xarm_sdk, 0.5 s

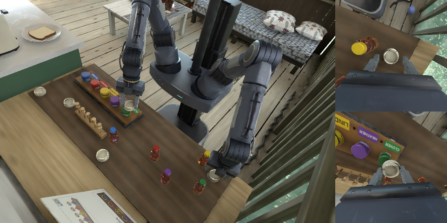R 490 -7 899, 18 11 -98, -51 86 0, 50. L 438 456 835, -12 -3 -99, -27 96 0, 68. Base. Camera 888 457 1577, -55 -35 -75, -66 74 13
right.set_servo_cartesian([490.3, -6.9, 899.4, -179.9, 12.2, -149.5])
right.set_gripper_position(388)
left.set_servo_cartesian([438.3, 456.0, 834.9, -180.0, -7.1, -164.5])
left.set_gripper_position(524)
base.move(0.0, 0.0, 0.0)

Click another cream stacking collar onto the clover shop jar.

right.set_servo_cartesian([497.1, -104.9, 890.4, -179.8, 12.1, -149.5])
right.set_gripper_position(292)
left.set_servo_cartesian([438.4, 455.8, 835.3, -180.0, -7.0, -164.5])
